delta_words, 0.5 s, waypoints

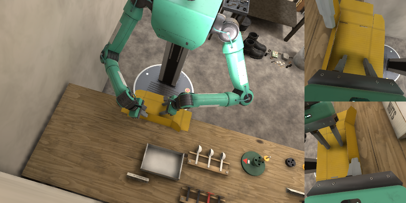R 73 1231 504, 57 82 -8, -27 9 -96, 0. L 182 1260 562, -49 86 13, 27 1 96, 52. Base. Camera 2097, 8 90 43, 100 -9 0

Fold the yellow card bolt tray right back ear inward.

R left 67 down 17 near 19 tipnear 5 cw 4 tipright 4 open 1 L left 1 down 14 tipright 1 close 1 B500500501
